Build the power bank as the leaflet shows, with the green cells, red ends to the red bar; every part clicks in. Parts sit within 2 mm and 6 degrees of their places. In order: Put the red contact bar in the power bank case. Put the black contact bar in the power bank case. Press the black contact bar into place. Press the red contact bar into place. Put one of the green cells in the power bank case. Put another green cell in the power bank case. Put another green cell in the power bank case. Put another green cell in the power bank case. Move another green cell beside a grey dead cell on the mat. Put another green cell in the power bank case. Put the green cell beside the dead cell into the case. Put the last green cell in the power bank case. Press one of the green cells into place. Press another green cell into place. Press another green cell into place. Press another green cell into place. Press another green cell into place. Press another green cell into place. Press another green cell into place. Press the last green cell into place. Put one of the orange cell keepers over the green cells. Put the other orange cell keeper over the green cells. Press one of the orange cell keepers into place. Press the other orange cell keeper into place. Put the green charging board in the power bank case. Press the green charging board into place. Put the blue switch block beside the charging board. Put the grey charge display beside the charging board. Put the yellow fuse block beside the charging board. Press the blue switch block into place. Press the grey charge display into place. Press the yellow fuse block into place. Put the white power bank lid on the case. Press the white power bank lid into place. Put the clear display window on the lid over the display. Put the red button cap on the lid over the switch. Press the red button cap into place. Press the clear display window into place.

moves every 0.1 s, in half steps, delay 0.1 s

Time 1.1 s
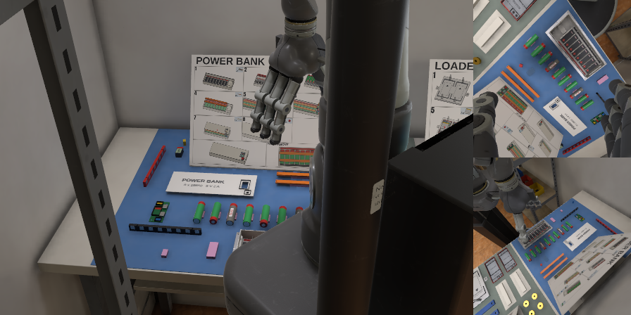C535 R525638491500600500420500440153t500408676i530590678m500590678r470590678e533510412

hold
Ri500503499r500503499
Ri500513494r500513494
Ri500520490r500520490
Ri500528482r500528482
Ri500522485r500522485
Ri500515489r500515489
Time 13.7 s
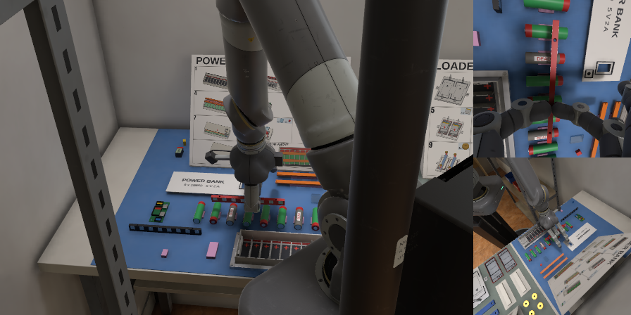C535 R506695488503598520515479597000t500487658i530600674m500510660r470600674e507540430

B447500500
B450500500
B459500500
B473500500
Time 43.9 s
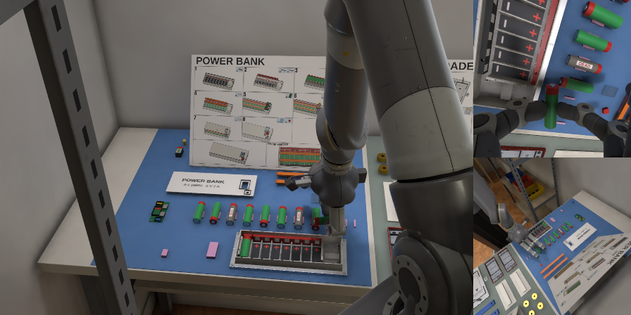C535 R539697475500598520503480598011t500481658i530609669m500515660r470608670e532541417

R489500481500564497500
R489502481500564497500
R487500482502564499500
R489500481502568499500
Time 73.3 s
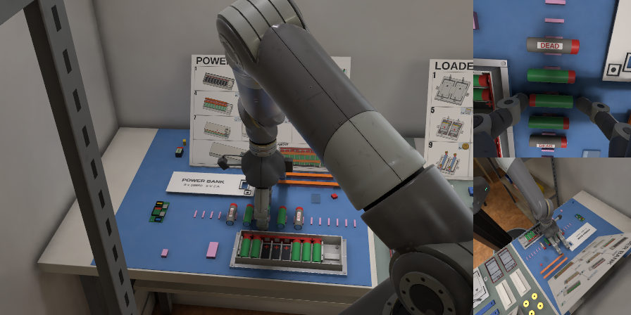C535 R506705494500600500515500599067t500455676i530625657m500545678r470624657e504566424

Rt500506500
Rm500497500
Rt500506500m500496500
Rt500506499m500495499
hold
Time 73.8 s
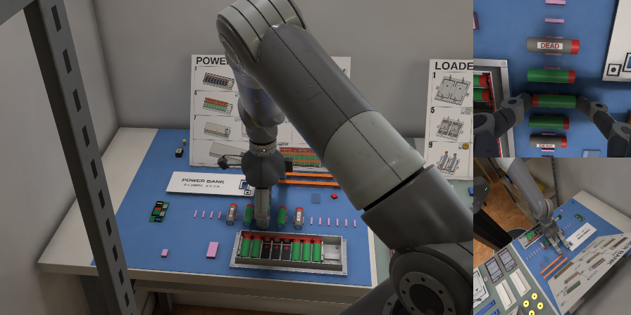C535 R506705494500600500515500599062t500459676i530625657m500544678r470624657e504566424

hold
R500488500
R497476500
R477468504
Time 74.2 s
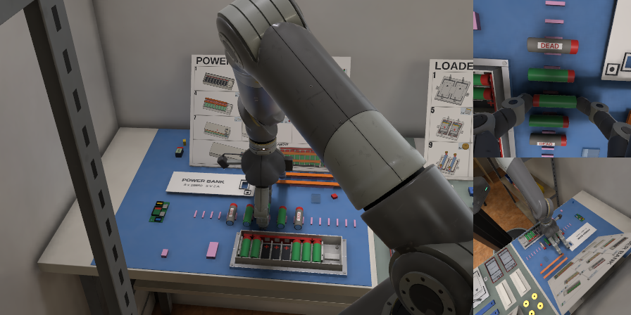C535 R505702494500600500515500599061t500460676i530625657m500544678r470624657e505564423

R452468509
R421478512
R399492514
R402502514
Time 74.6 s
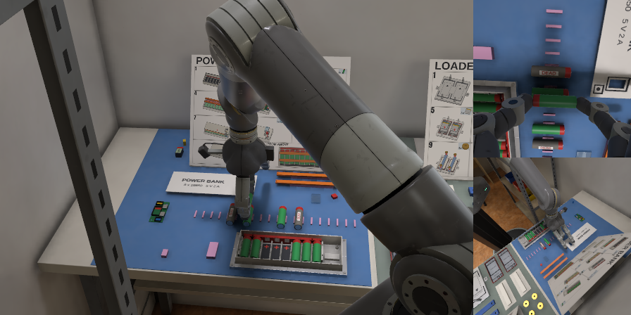C535 R489697496500600500515500599061t500460676i530625657m500545678r470624657e498567420

R417506513
R447512508
R474518503
R491522502
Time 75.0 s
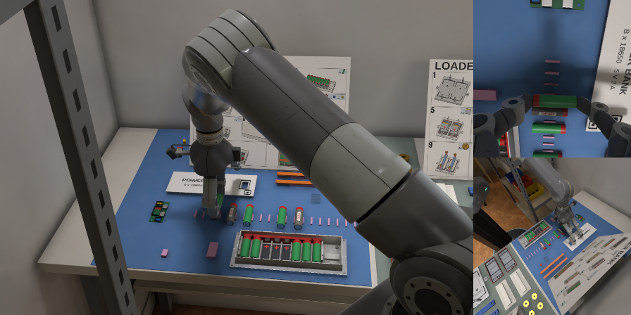C535 R477700498501600500515500599061t500460676i530625657m500545678r470624657e493574420

R497518503
R500516500
R502512499501500502500
R502508499
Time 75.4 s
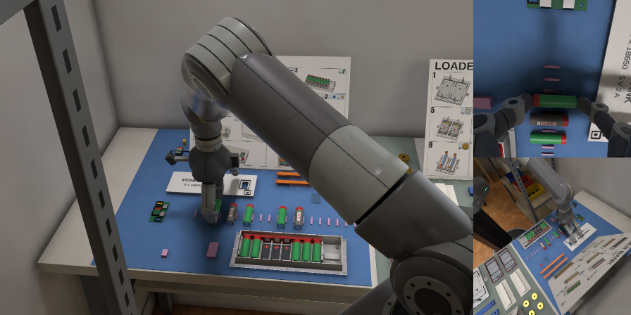C535 R476704499500600500515500599061t500460676i530625657m500545678r470624657e493576421

R500504500
hold
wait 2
Rt500493501m500504500
hold
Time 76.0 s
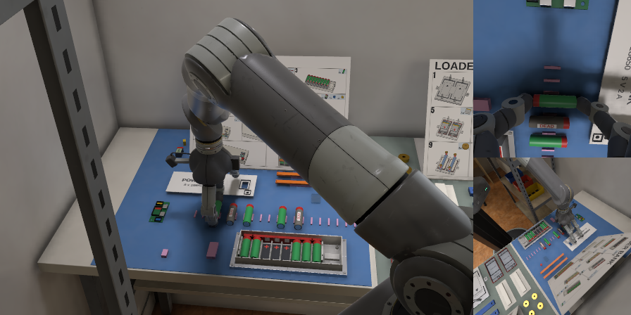C535 R476705499500600500515500599062t500460676i530625657m500545678r470624657e493576421

Rt500493501m500505500
Rt500494500m500502500
hold
Rt500496499
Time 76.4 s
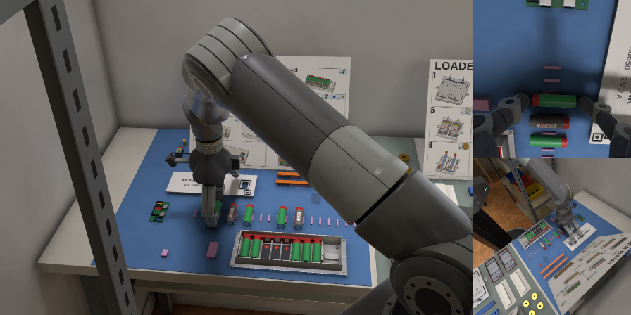C535 R476705499500600500515500599073t500453677i530625657m500549678r470624657e493576421

hold
hold
hold
R500490500
R500478500
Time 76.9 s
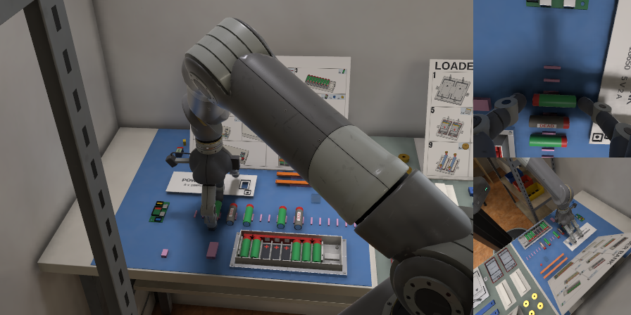C535 R476704498500600500515500599076t500449676i530625657m500549678r470624657e493575421

R500468500e498486488
R500466500
R499478498
hold
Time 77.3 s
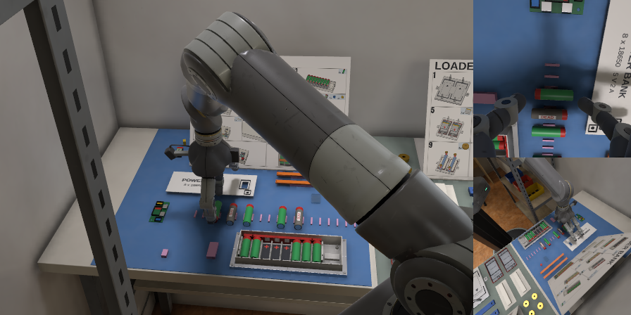C535 R476698499500600501515499599076t500449676i530625657m500549678r470624657e493572419

hold
hold
R509500498500510500500t500504497m500496497
R522500495502524499500t500510490m500488485
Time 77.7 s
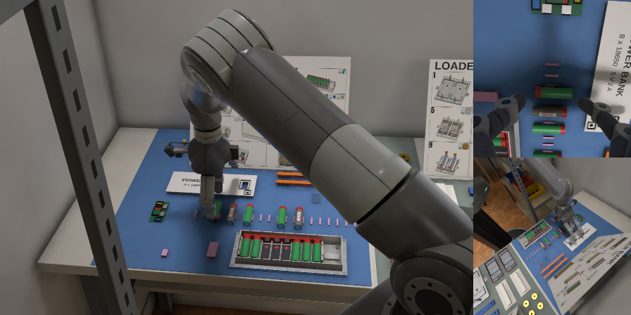C535 R476698498500600500516500599076t500449676i530625657m500549678r470624657e493572419

R535500492504538499500t500512484m500487483
R546498490506552498500t500511485m500489486
R554498486506562498500t500509490m500490494
R558500485506568495500t500506495m500490498
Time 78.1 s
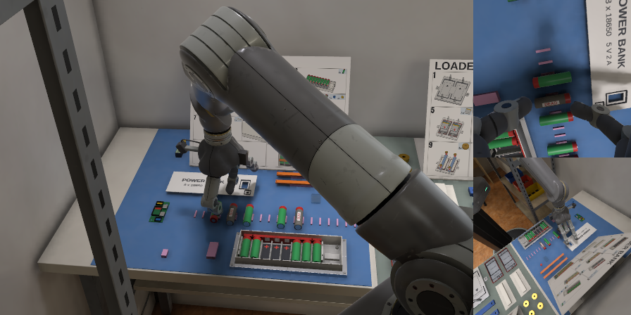C535 R485697497502600503548496587048t500463661i530625657m500533661r470624657e491569415

R561500485505570493500m500488499
R559500487505568493500t500502500m500494500
R559500487505568493500t500504502m500495500
R559500487504568492500t500508501m500496500e470526483
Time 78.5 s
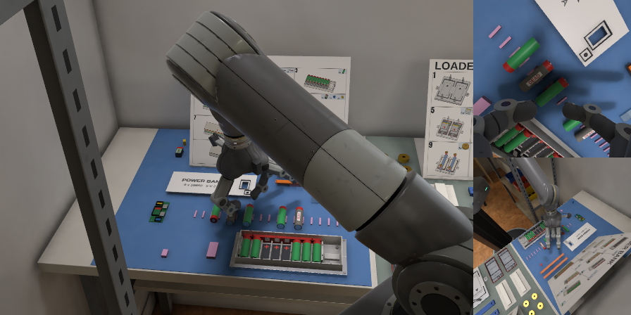C535 R498697493508600505586491550031t500468657i530625657m500522660r470624657e487571410

R557500486501566492500t500506500
R552502487501562492500t500505500m500498500
R546504490502552493500t500504500
R536506493500540494500t500504500
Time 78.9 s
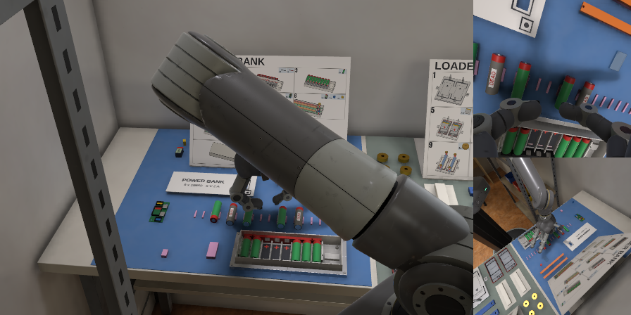C535 R511698490515599501599485502021t500475658i530625657m500519660r470624657e482577409

R523510496499526496500t500500499m500499499
R512514498499512498500t500501499i500497502m500496499r500497503
R504508499500504500500i500499500m500498499r500500501
Rt500502499i500498502m500497499r500497503
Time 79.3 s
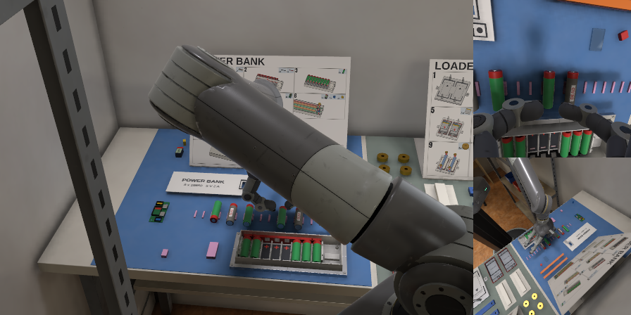C535 R515700490517599498597483485018t500477658i530623659m500517659r470623658e482580410

Rt500502500i500503498m500502501r500501499
Rr500501499
R501502502
R502514506
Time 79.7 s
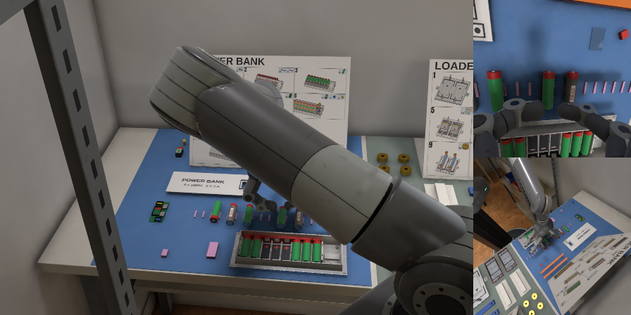C535 R515700490517599498597483485017t500478657i530624658m500518660r470624658e482580410

R501526510
R501530510
R499526508
R501520504500500500500
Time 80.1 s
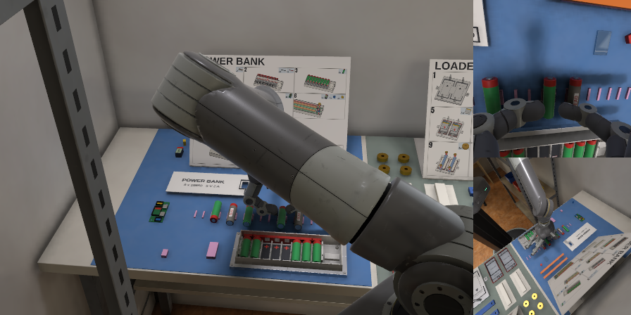C535 R516705491517599498597483485017t500478658i530624658m500518660r470624657e482584413

R501516502
hold
R500502500
hold
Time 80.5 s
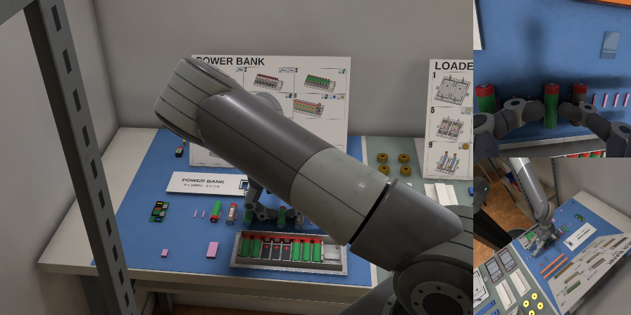C535 R516708492517598497597483485017t500478658i530624658m500518660r470624657e482586414

hold
Rt500505500m500495500
hold
Rm500495500
Rt500499500m500499500
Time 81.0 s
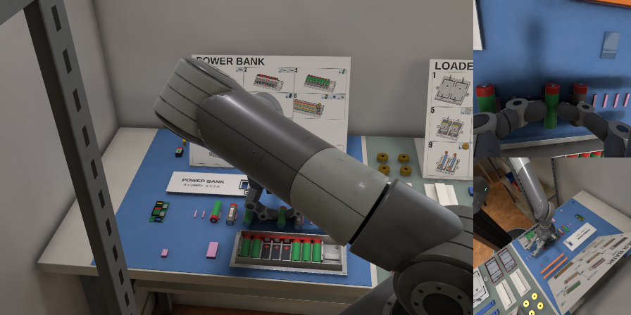C535 R516708492517599498597483485011t500481658i530624658m500516661r470624657e482586414

Rt500501499i500499501m500496498r500497503
Ri500496503r500493506
Rt500503499i500494505
Ri500495504r500494505
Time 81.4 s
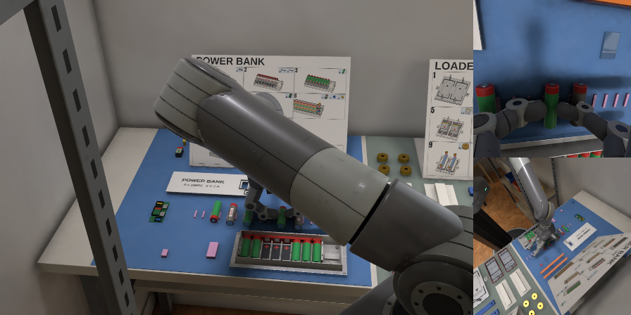C535 R516708492517599498597483485011t500481658i530620661m500515660r470619662e482586414

Ri500493505r500494504
Rr500494504
Ri500494504
R500494500i500494504r500495503
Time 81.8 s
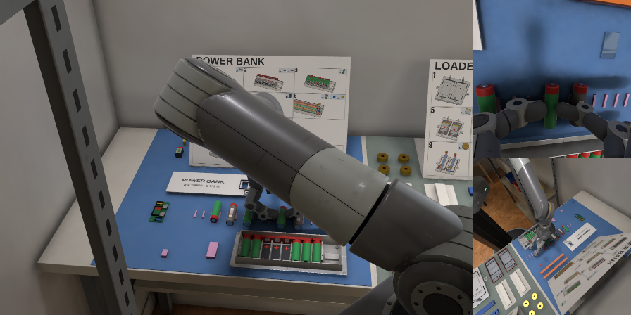C535 R516708492517599498597483485011t500481658i530613666m500515660r470612666e482586414

R500482500
R501466492
R501452476
R500456448500500497500
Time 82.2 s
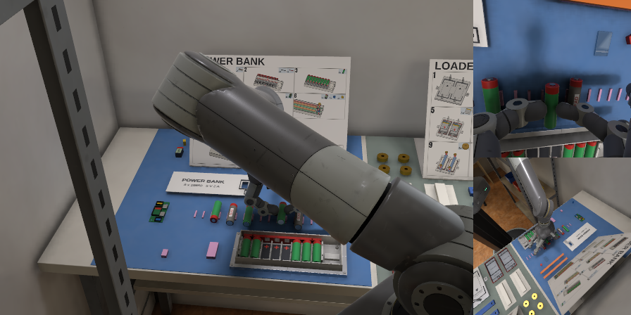C535 R516701490517599498597483485011t500481658i530609669m500515660r470609668e482580410

R497474413498500494500
R499490399498500494500
R501498405498502494500e473480428
R501506426498502494500
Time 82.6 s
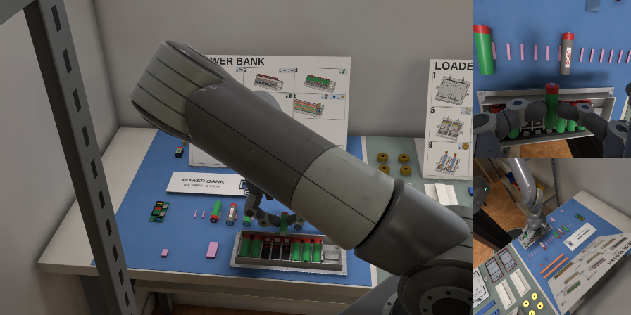C535 R516698469520598497597479485011t500481658i530609669m500515660r470609669e477573395

R499514456
R500518479499500498500
R502518493
R499516498
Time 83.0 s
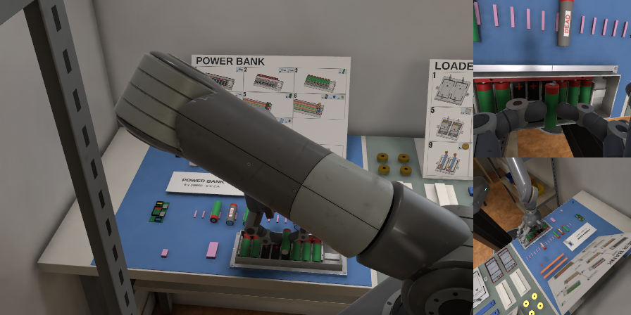C535 R516701463522597497596478485011t500481658i530609669m500515660r470609669e475574391

R498516501
R499512498
R500506494
R500502494
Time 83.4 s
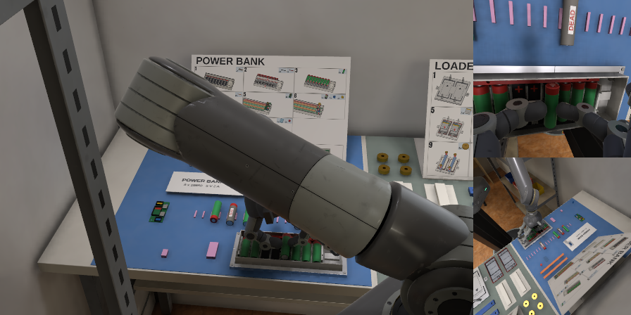C535 R516704462522597497596478485011t500481658i530609669m500515660r470609669e474575392

hold
R500504500
R500508500
R501508502
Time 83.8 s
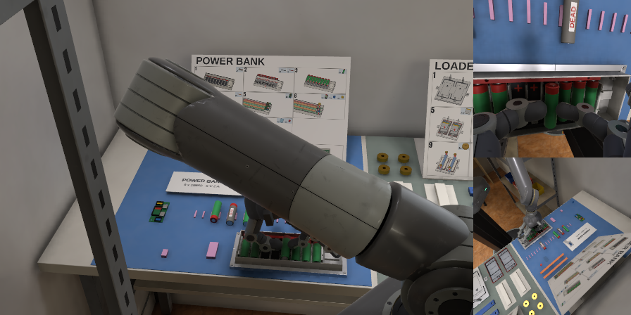C535 R516705462522597497596478485011t500481658i530609669m500515660r470609669e474576392

hold
hold
hold
Rt500502499m500497499r500499501
R500498500498500501500t500501500m500499500r500499500
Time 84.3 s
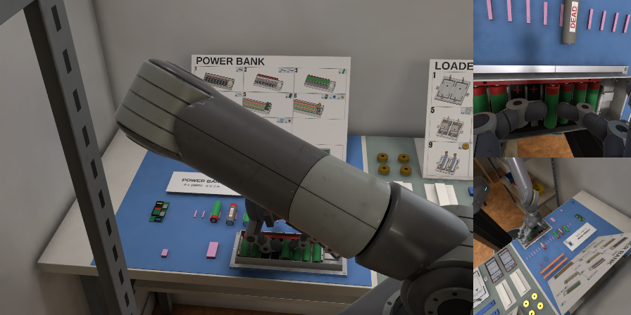C535 R516705462522597497596478485011t500481658i530609669m500515660r470609669e474576393

R500486500t500499500m500501500r500501500
R497474503502500499500t500497500m500502500r500501499
R482468513i500502499m500504500r500503498
R465468530500500500500t500498500i500509494r500508494
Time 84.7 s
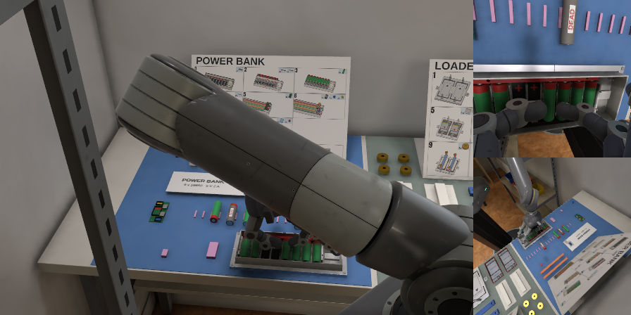C535 R515701463522597497596478485013t500480658i530609669m500516661r470609668e475574391

R443480551500500503500i500512491r500511492
R429492565i500511491r500510492
R422498569500500503500i500508493r500508494
R419500571501500504500i500505496
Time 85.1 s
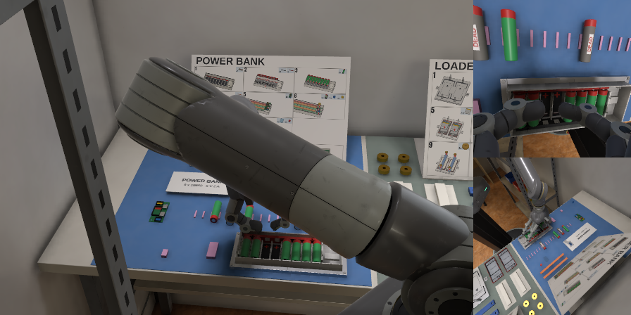C535 R501698475521598497597479485017t500478658i530620661m500519661r470620661e474579395

R419500571501500504500r500504497
R422502569501500504500
R431504561501500504500
R443506551501500504500
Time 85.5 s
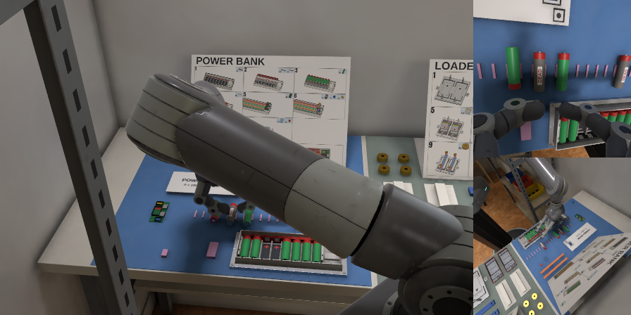C535 R484698490519598497597481485018t500478658i530624657m500519661r470624657e475588404

R463510534i500500499
R479514518
R492510506i500501499
hold
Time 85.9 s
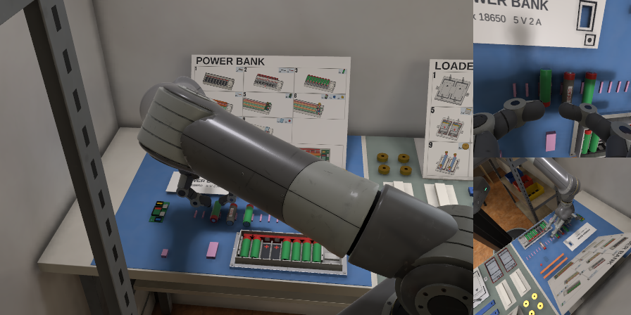C535 R476700496518598497597482485018t500478658i530623657m500519661r470624657e476593409

hold
hold
R499512508501498502500
R500524513501496502500
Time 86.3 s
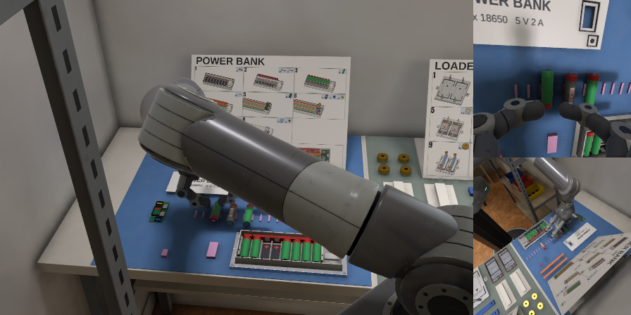C535 R476700497517598497597482485018t500478658i530625657m500519661r470625657e476594409

R502528514500496500500
R502526512
R501522507500498500500
R500516503
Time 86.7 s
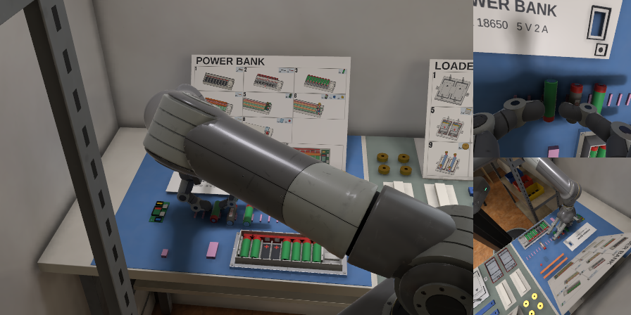C535 R476706499517598498598482487018t500478658i530625657m500519661r470625657e477598412

hold
hold
hold
Rt500505500m500494500
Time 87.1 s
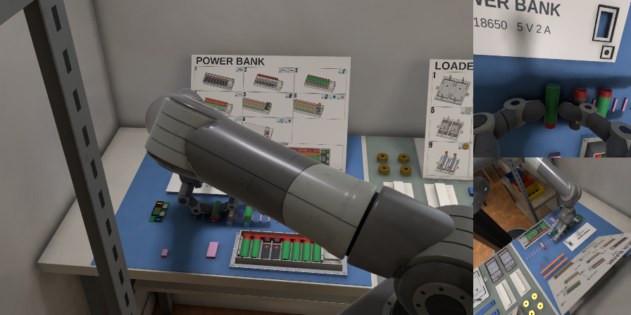C535 R476708500517598498598482487018t500478658i530625657m500519661r470625657e477599412

hold
Rm500494499
Rt500500499m500498499
Rt500501498i500497503m500496497r500497503
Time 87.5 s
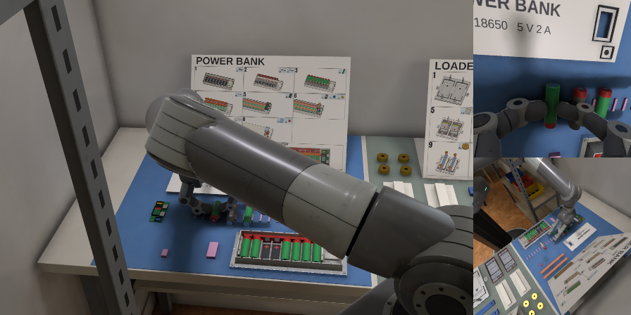C535 R476708500517598498598483487011t500481659i530625657m500515661r470625657e477599412

Ri500493506r500493506
Rt500503499i500493506m500496498
Rt500503499i500494505r500494505
R500500500i500494505r500494504
